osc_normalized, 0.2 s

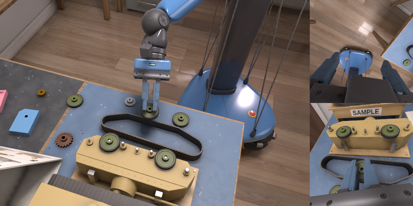R 518 -461 107, 80 -7 -59, -9 -100 0, 16. L 638 0 325, 0 0 -100, 0 -100 0, 94. Base. Camera 950 -485 684, -61 5 -79, 4 100 4

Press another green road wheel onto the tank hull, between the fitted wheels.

[0.227, -0.041, 0.140, 0.000, 0.000, 0.000, 1.00, 0.000, 0.000, 0.000, 0.000, 0.000, 0.000, -1.00, 0.000, 0.000, 0.000]
